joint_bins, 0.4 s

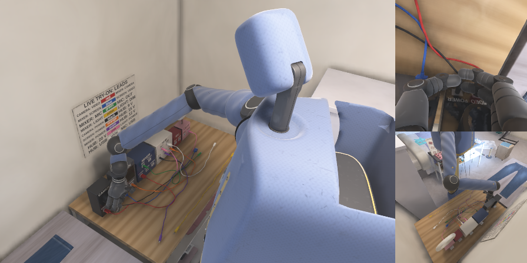R joints 56 49 -85 99 -63 -24 45, 683 -264 36, 10 11 -99, 6 99 12, 0, tips 0 -12 158, 15 3 159, -15 11 160. Torso joints 914. Base. Camera 96 514 1234, 19 -76 -61, -96 -28 4

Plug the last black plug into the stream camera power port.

128 132 129 138 126 125 133 63 128 108 131 128 149 129 128 149 130 128 128 128 128
